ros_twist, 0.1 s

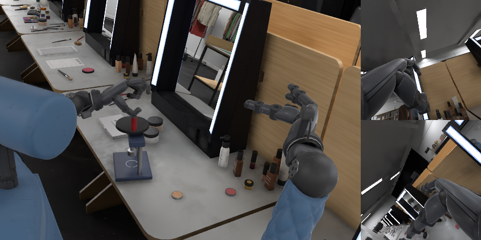R 609 -129 516, -8 100 4, 100 8 3, 96, tips 17 -13 122, 29 106 123, 6 107 125, -18 107 121. L 543 327 319, 82 -37 -44, -51 -11 -85, 30, tips 17 -15 108, 27 -78 109, 6 -44 74, -13 -41 67. Camera 83 -634 822, 46 75 -47, 87 -49 7

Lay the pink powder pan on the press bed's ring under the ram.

right_twist: {linear: {x: 0.000, y: 0.000, z: 0.000}, angular: {x: 0.00, y: 0.00, z: 0.00}}
right_gripper: {position: 0.096}
right_thumb: {thumb_x: 0.000, thumb_y: 0.000, thumb_z: 0.000}
right_index: {index_x: 0.000, index_y: 0.000, index_z: 0.000}
right_middle: {middle_x: 0.000, middle_y: 0.000, middle_z: 0.000}
right_ring: {ring_x: 0.000, ring_y: 0.000, ring_z: 0.000}
left_twist: {linear: {x: 0.124, y: -0.124, z: -0.147}, angular: {x: 0.69, y: 0.04, z: -0.12}}
left_gripper: {position: 0.030}
left_thumb: {thumb_x: 0.000, thumb_y: 0.000, thumb_z: 0.000}
left_index: {index_x: 0.000, index_y: 0.000, index_z: 0.000}
left_middle: {middle_x: 0.000, middle_y: 0.000, middle_z: 0.000}
left_ring: {ring_x: 0.000, ring_y: 0.000, ring_z: 0.000}
